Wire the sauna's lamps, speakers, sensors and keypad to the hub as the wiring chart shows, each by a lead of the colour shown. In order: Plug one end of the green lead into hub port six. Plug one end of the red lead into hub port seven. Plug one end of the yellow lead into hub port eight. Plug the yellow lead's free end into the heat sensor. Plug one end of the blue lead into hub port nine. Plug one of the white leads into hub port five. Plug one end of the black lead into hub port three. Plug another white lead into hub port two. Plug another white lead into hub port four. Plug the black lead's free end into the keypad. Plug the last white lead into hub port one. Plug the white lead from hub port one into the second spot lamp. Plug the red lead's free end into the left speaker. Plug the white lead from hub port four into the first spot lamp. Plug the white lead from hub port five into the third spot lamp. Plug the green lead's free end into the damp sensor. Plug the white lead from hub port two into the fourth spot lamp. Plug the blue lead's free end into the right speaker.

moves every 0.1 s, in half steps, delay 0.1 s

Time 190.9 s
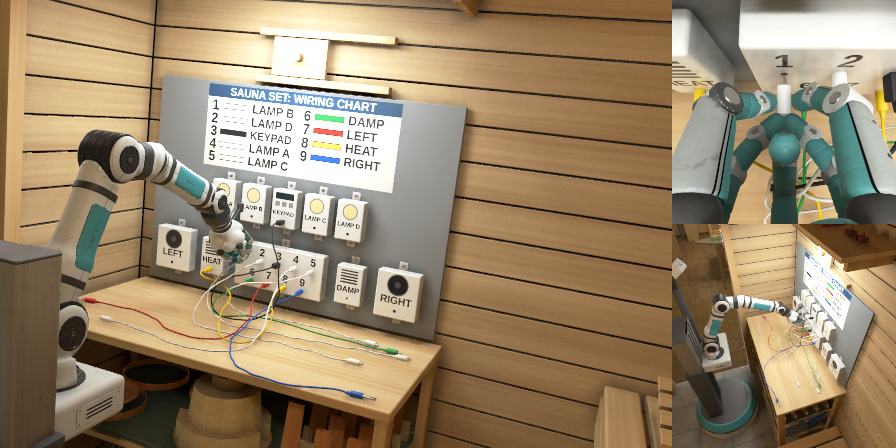C510 R441614721525574562532554422018t500476647i524492647m505504645r513483593l495497645e389537592

R503496503
R503496503
hold
hold
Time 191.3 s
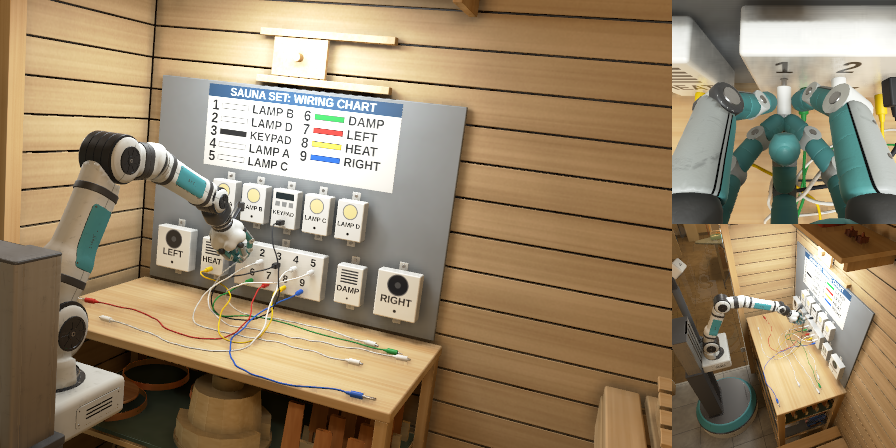C510 R441614721525575562532554422018t500476647i524492647m504505645r513483593l494498645e389537592

hold
R503496503
R503494503
R503492503
R503492503504500499500
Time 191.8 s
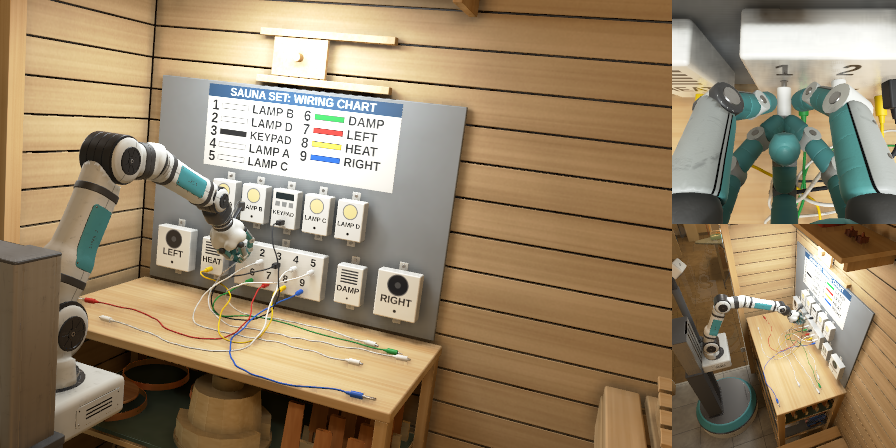C510 R442613722525575562532554422018t500476647i524492647m503506645r513483593l494498645e389537593

R503494503513500494500
R503498503525500489500
R501500502529500488500
R503500503529500488500
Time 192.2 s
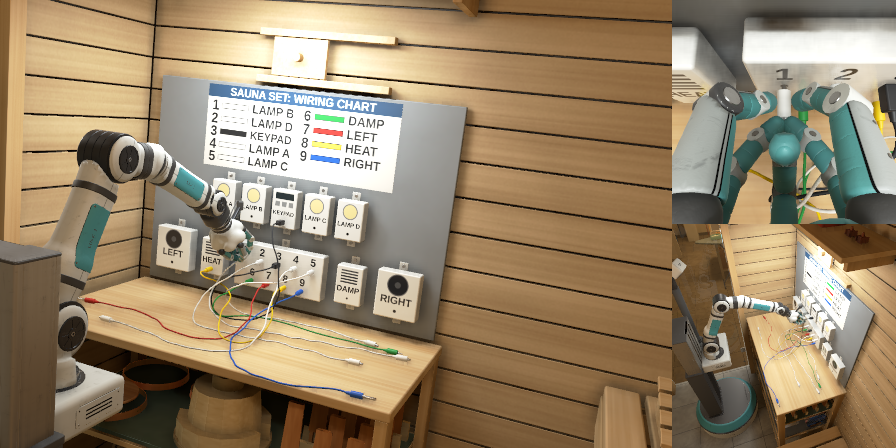C510 R442613722528566570535561429019t500476647i524492647m503507645r513483593l493499645e388536589

R505500506519500492500
R508496509
R508494512
R507494515
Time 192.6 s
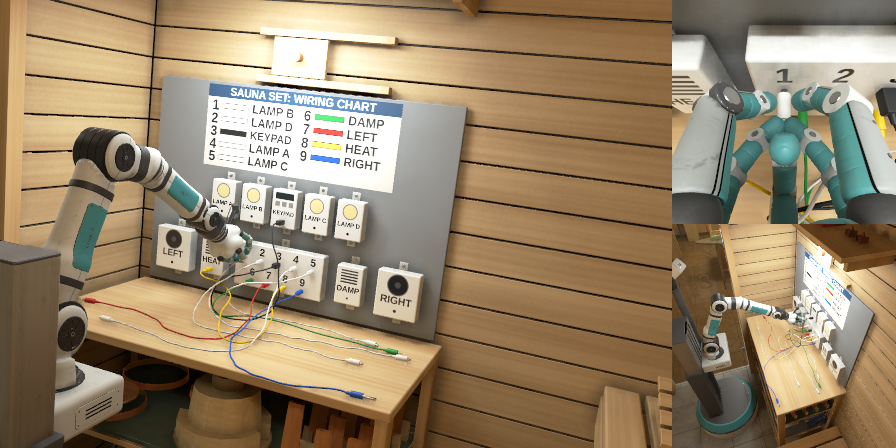C510 R442613722531557576538566435019t500476647i524492647m502508645r513483593l492500646e387536589

R509496516m496488493
R509498516503500500500
R507498515
R509500516
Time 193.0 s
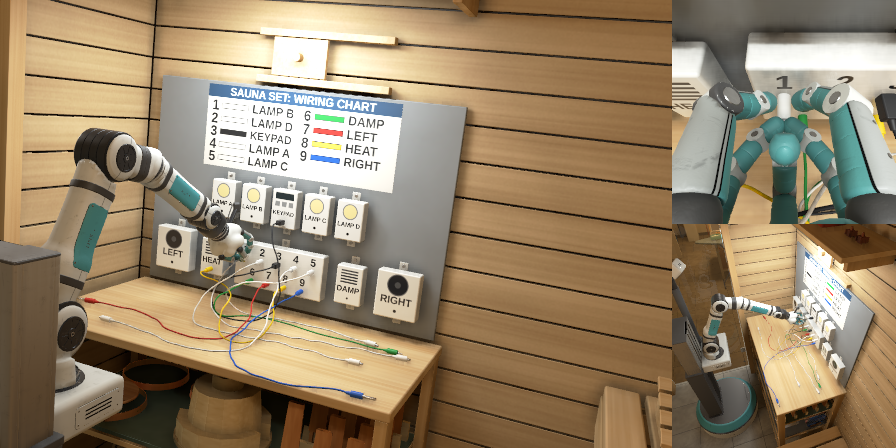C510 R442612724530557576537567435019t500476647i524492647m502508645r513483593l492500646e388536590

R506502510
R503504503
R500504497
R498502494
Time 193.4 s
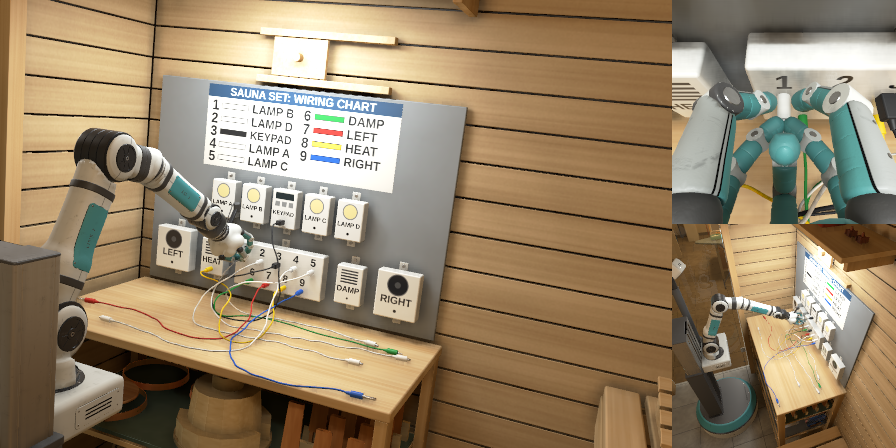C510 R442613723530557577538567436019t500476647i524492647m504506645r513483593l493498645e388536589

R499500496l510505493
R499498496m492493494l508507494
hold
R500498497l508506494
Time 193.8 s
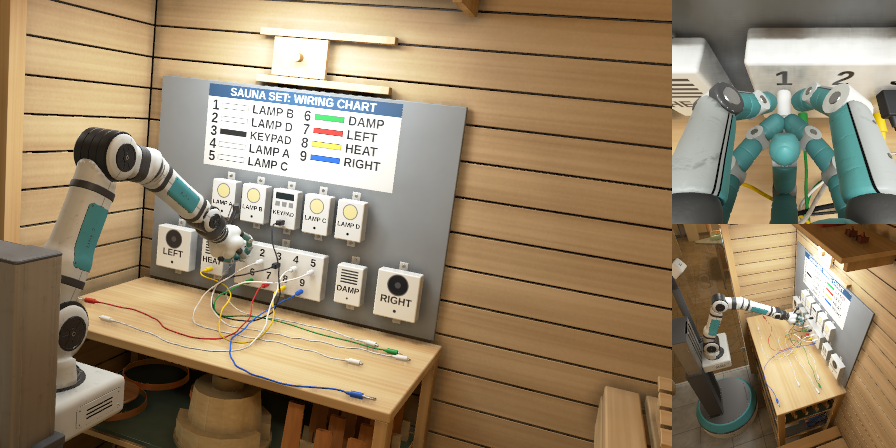C510 R442613723531556577538567436018t500476647i524492647m504505645r513483593l494497645e387535589

Rl508506493
Rm504506501l493498501
hold
Rl493498501
Rm504506500l493498500
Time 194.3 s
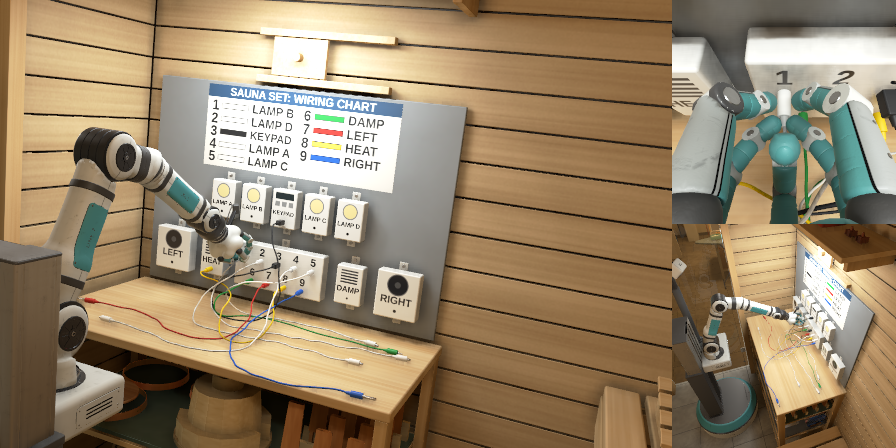C510 R442613723531556577538567436022t500476647i524492647m508510646r513483593l488496645e387535589

Rm503504500l496499501
Rm501502501
Rm500501501
hold
hold
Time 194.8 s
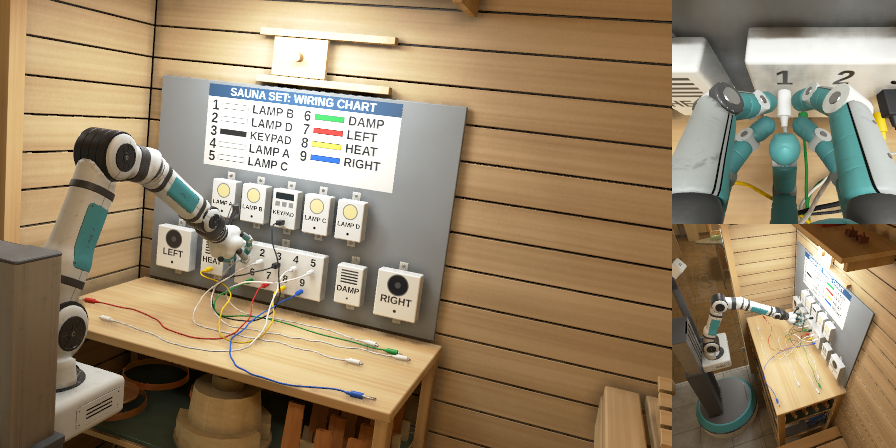C510 R442613723531556577538567436025t500476647i524492647m510513647r513483593l484494646e387535589

hold
R492478478502500499500
R482454457504500499500
R472434445512500498500
R468424443517502499500
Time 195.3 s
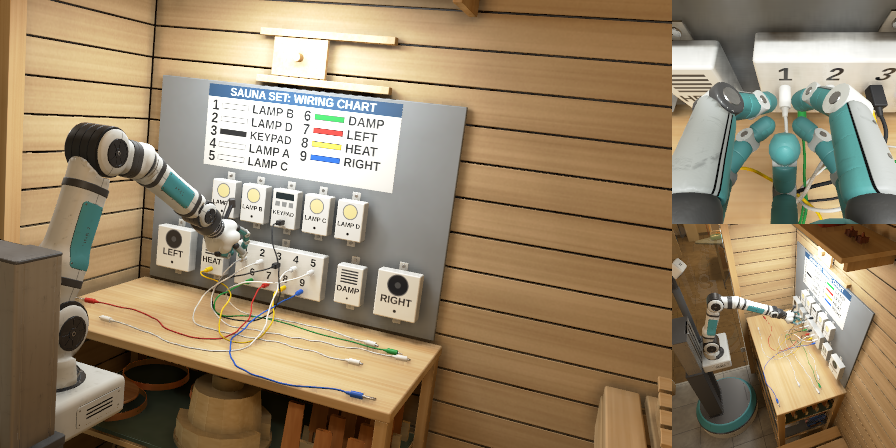C510 R437602714532551580538570440025t500476647i524492647m510513647r513483593l484494646e383532579

R472422448520504499500
R476424453520504499500
R499436449519510497500
R529448439519516497500
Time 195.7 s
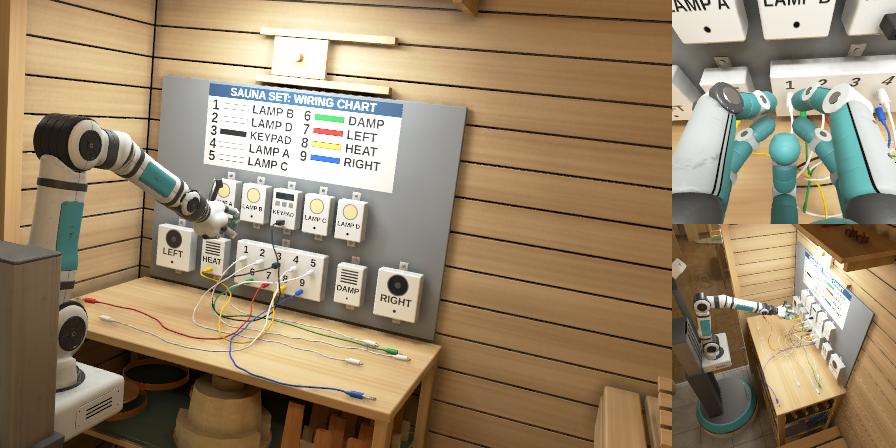C510 R434588705536539585537577449025t500476647i524492647m510513647r513483593l484494646e376529562

R552460435517524499500
R569472433513528500500
R581486434510532499500
R586492438510534499500
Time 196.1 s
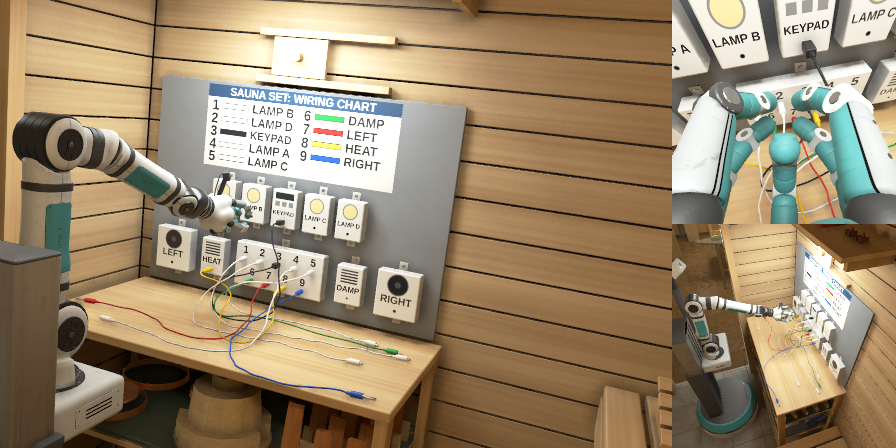C510 R448581690552530580528583451025t500476647i524492647m510513647r513483593l484494646e373529554

R587500442507536502500
R587502445504536502500
R587508448501538502500
R586514453500538503500
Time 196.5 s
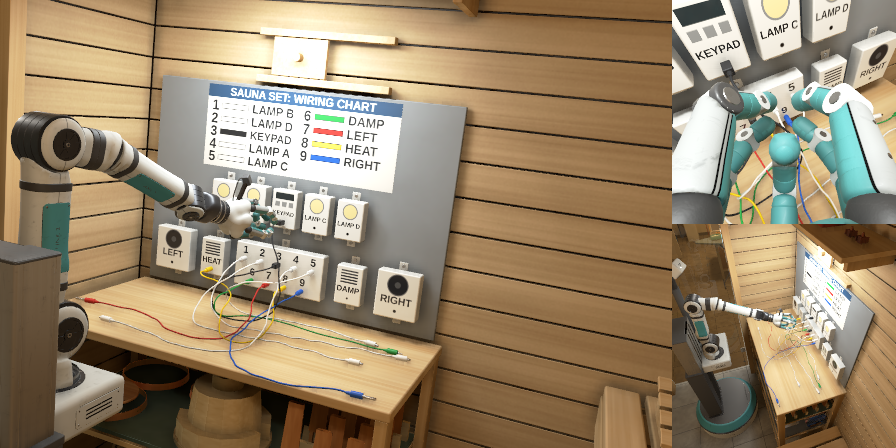C510 R468581678571528564513585449025t500476647i524492647m510513647r513483593l484494646e373529556

R584522457497536505500
R583528461494536508500
R581532466492536509500
R580540471492536509500
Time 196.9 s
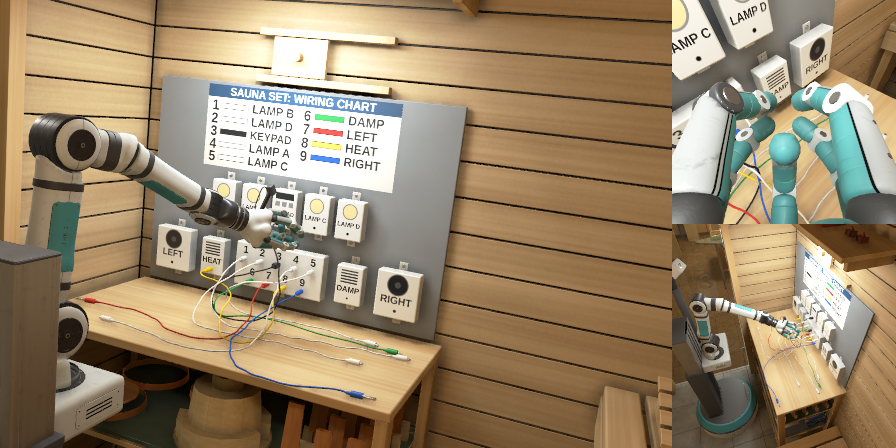C510 R486587669584534542494583445025t500476647i524492647m510513647r513483593l484494646e379529565

R579546475492534512500
R576552478490532516500
R573556480489530518500
R571562485490528519500
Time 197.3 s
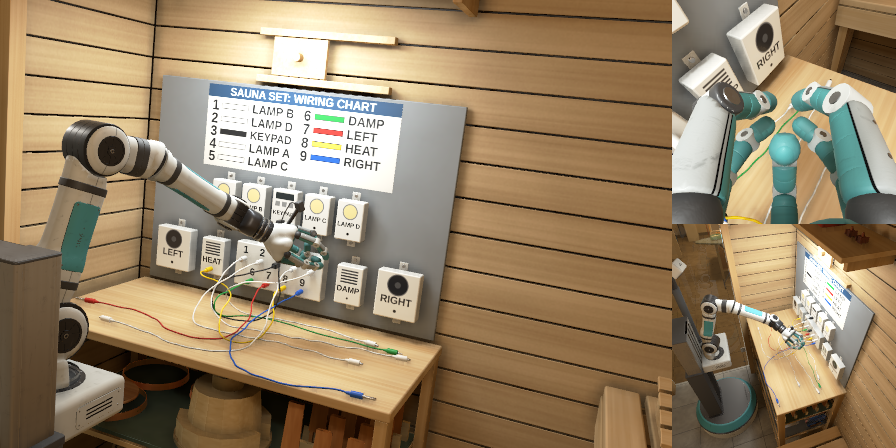C510 R503599664587547518471577443025t500476647i524492647m510513647r513483593l484494646e390533578

R571566487491528521500
R572568489491528521500
R572570486494526521500
R574570485495524522500
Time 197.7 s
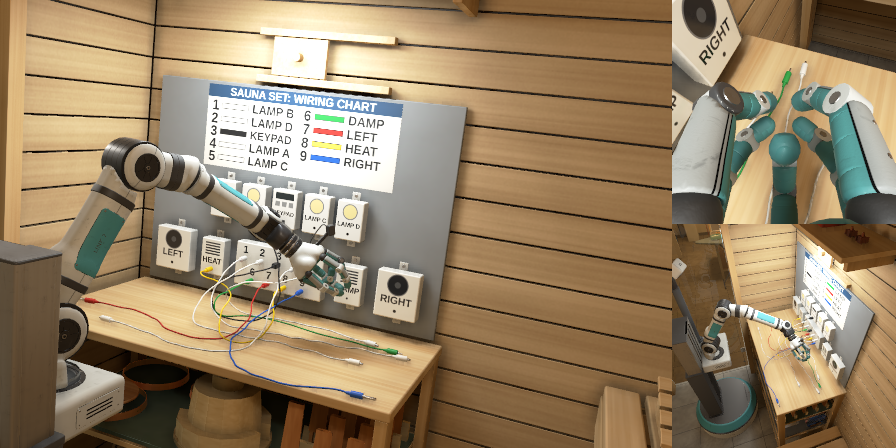C510 R519615661579561497447566447025t500476647i524492647m510513647r513483593l484494646e405542592

R574570485498522523500
R574572485501520520500
R565564487501518517500
R551548489502512512500
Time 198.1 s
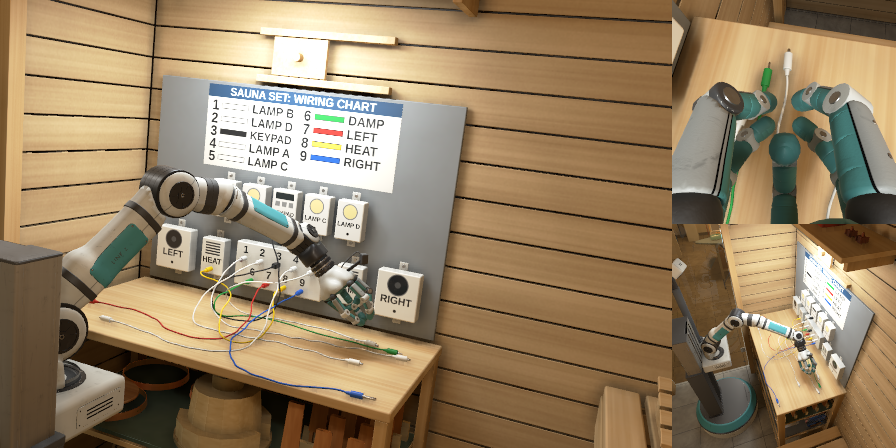C510 R535632658567573484429555456025t500476647i524492647m510513647r513483593l484494646e421556601

R532530491501506504500
hold
hold
hold
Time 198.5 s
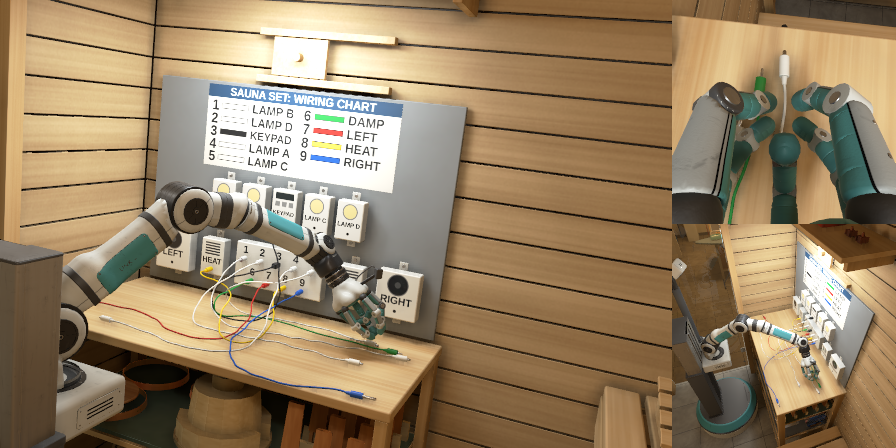C510 R539636657565574483427554458025t500476647i524492647m510513647r513483593l484494646e425560602

R499498498
hold
hold
R497498500
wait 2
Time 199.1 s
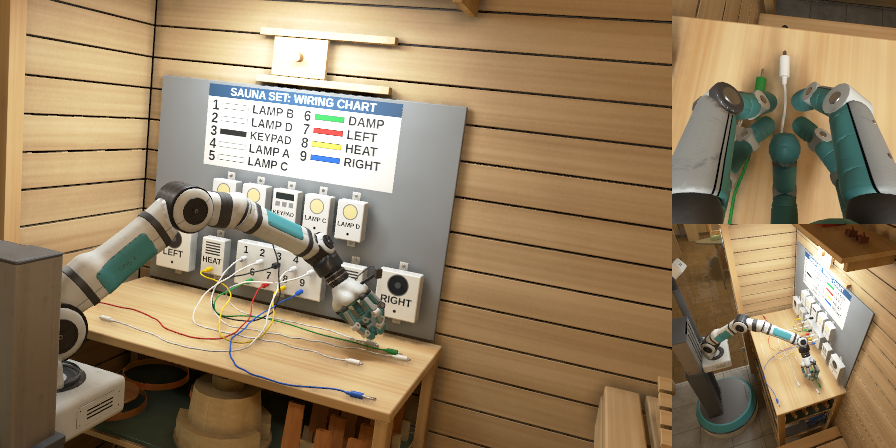C510 R539636657565574483427554458025t500476647i524492647m510513647r513483593l484494646e425560602

hold
R525508492
R551520483501502502500
R558526482
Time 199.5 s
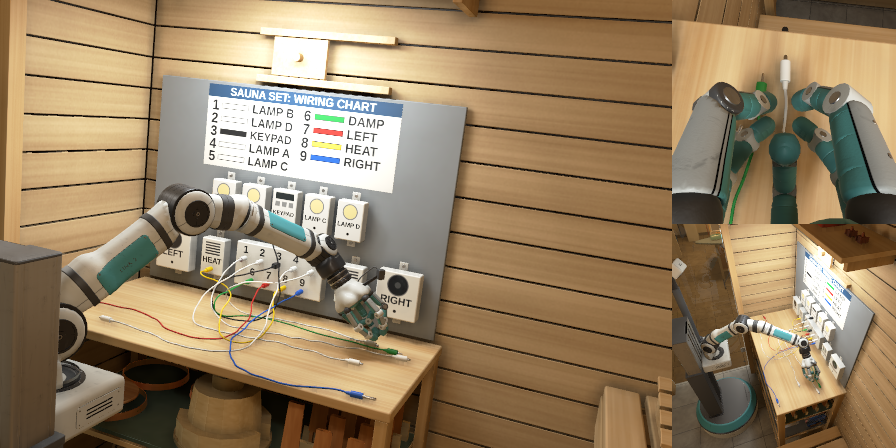C510 R544638655564575483426554459025t500476647i524492647m510513647r513483593l484494646e429564603

R550524484
R532528488
R518532493
R507524496500502497500
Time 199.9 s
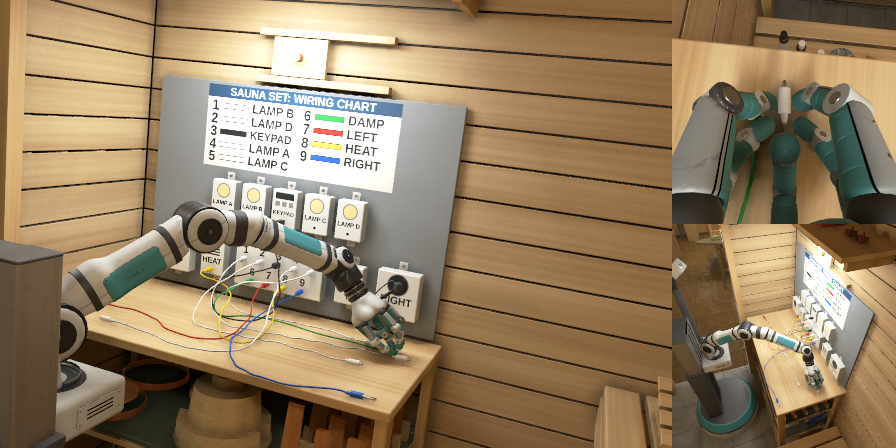C510 R553645653564575483426554459025t500476647i524492647m510513647r513483593l484494646e434571604

R502512499
R497506500500500500500l498501501
Rl496503503
Rl493505504
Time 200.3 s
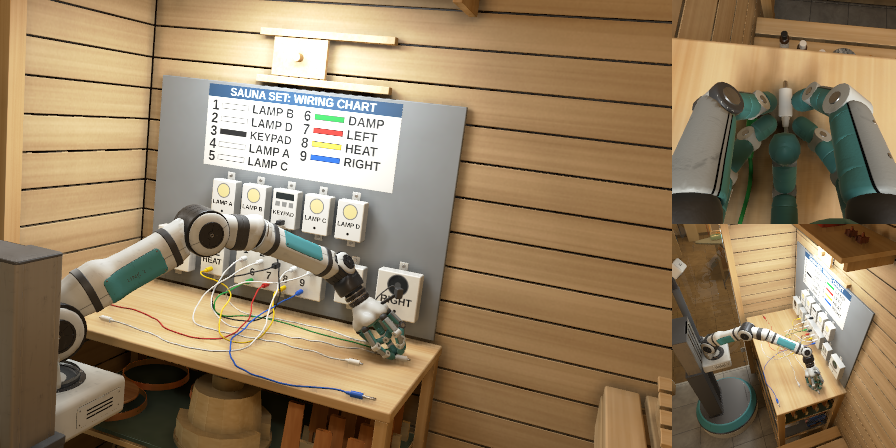C510 R553646653564575483426554460025t500476647i524492647m510513647r513483593l487494646e435572604

Rl490506504
Rl488506503
Rl486506502
Rm496494500l490503502
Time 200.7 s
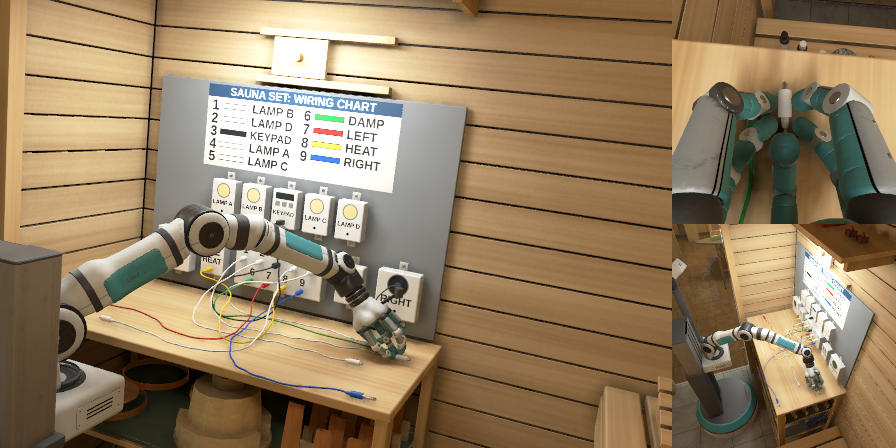C510 R553646653565574483426555460025t500476647i524492647m510513647r513483593l486496647e435572604

Rm495493498l508505498
Rm494492497l508505499
Rm495493496
Rm496495497l502503499
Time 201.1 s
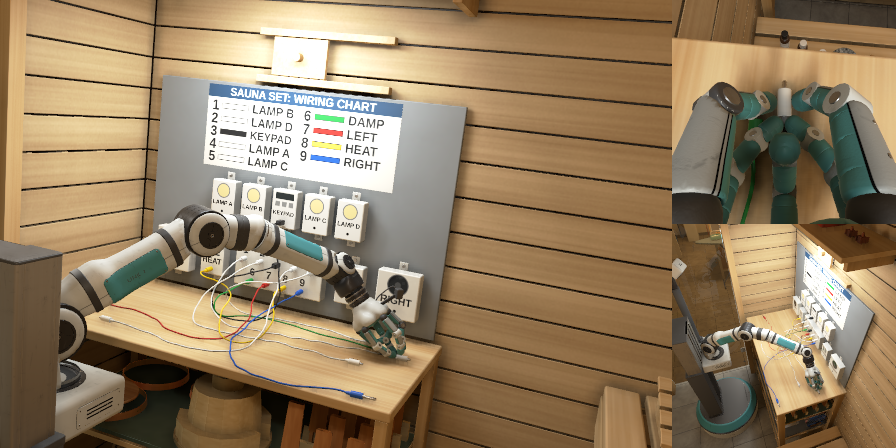C510 R553647654564575483426554460019t500476647i524492647m505506645r513483593l493499646e435572604

Rm494493496l503503499
Rm492491494l504503499
Rm492490493l505504498
Rm490489490
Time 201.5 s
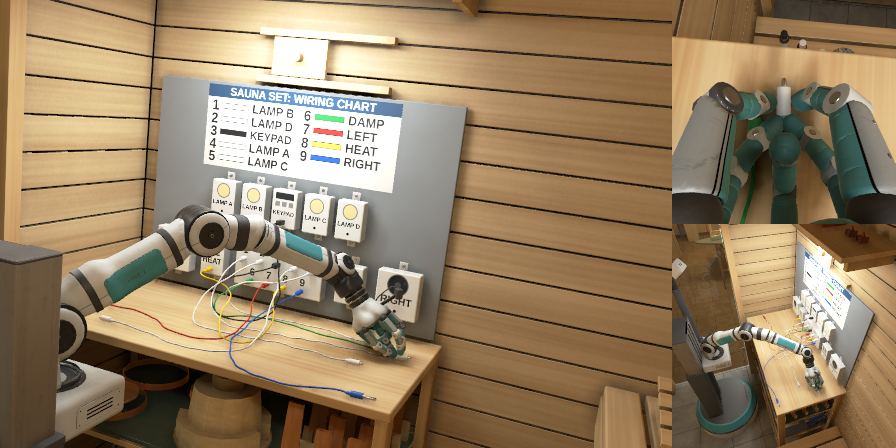C510 R553647653564575482426554460017t500476647i524492647m504504645r513483593l493498647e435572604

Rm490489490l506505497
hold
Rm499501500
hold
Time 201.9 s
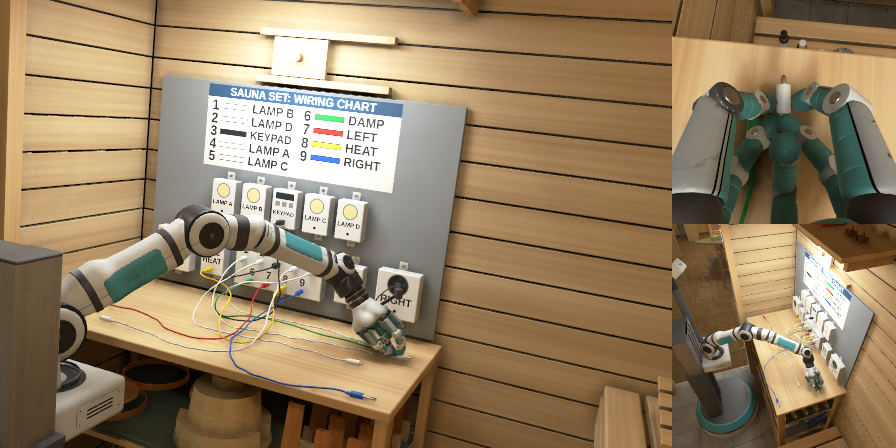C510 R553647653564575482426554460015t500476647i524492647m502500642r513483593l492497648e435572604

Rm500502500l508505496
Rm496497495l500500499
Rm494494494l505500497
Rm493494493l506501496
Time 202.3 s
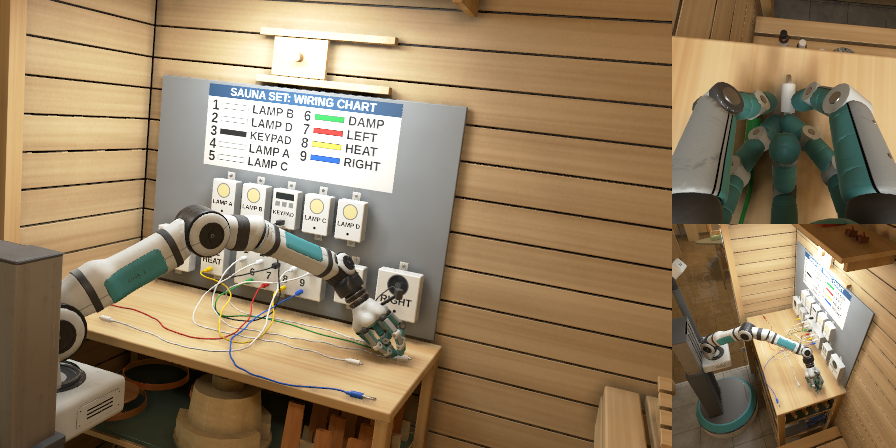C510 R553647653564575482426554460016t500476647i524492647m502501641r513483593l492497648e435572604

Rm494494493l511503493
Rl514505491
Rm494495493l511505493
Rm493495493l509504494
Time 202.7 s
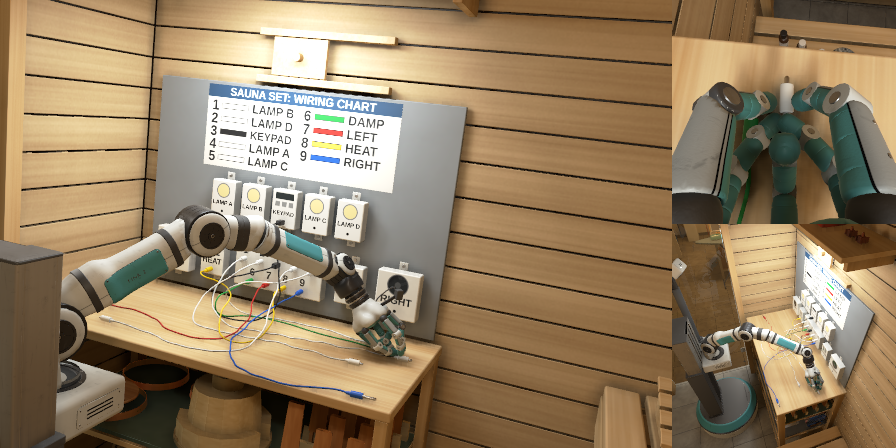C510 R553647653564575482426554460016t500476647i524492647m503499640r513483593l493496647e435572604

Rm492494492l508504494
Rm492494492
Rm492494492
Rl509505493
hold
Rl510505493
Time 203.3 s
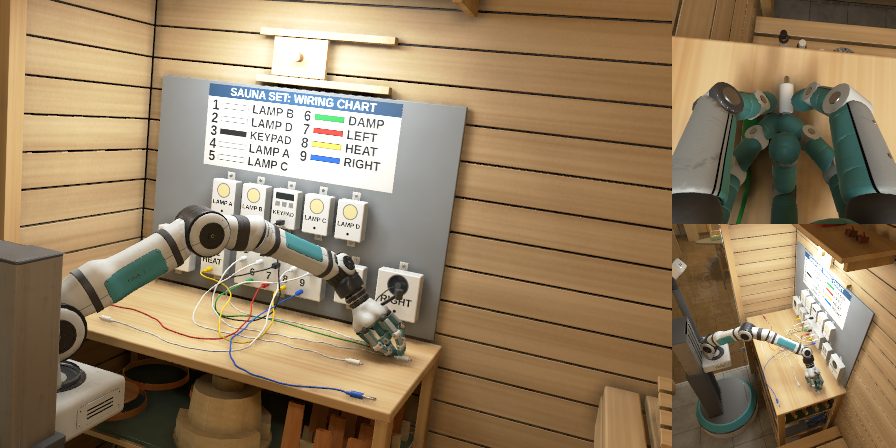C510 R553647653564575482426554460016t500476647i524492647m503499639r513483593l493496646e435572604

Rm499503503l499502498
Rm506513507l492499501
hold
Rm506511505l492499501
Rm506512505l491499501
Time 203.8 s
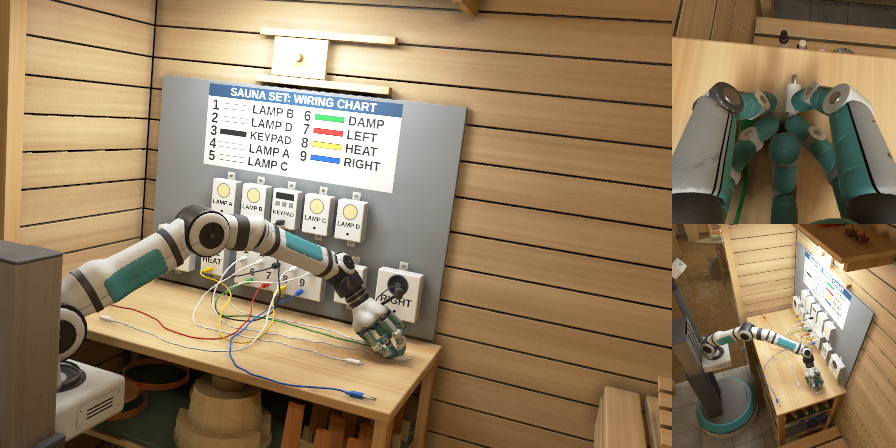C510 R553647653564575482426554460021t500476647i524492647m507508644r513483593l487495646e435572604

Rm506514506l491500501
Rm506516506
Rm506515506l496500502
Rl501501502
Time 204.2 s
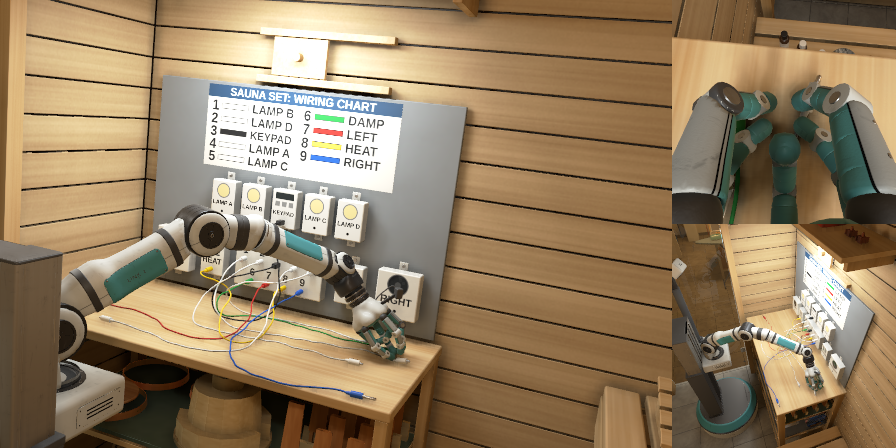C510 R553646654564574482426554460027t500476647i524492647m511515648r513483593l479495647e435572604

Rm502511504l508501500
Rm500508503l506501499
Rm498506502
Rm497504501l500500499
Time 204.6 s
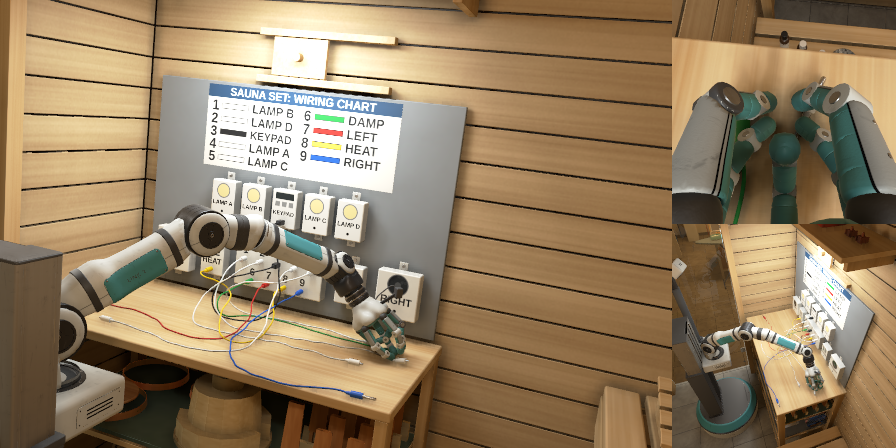C510 R553646654564574482426554460026t500476647i524492647m511515648r513483593l485496647e435572604

Rm496503501
Rm495502500
R499506498500500500500m495501499
R499508498
